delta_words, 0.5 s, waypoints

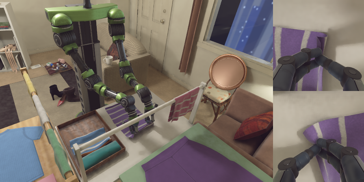R 27 955 804, 5 100 -7, -54 9 84, 0, tips 0 -4 146, 12 5 147, -12 5 147. L 141 955 908, 6 100 -7, 61 -9 -79, 0, tips 0 2 142, 12 -3 144, -12 -3 144. Base. Camera 1004, 3 59 80, 100 -5 0

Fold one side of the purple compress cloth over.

R left 34 up 38 away 44 tipnear 9 tipright 7 open 1t500523487i500482491m500480490 L left 29 up 37 away 39 tipnear 9 tipright 7t500488494i500511495m500510495 B500500500
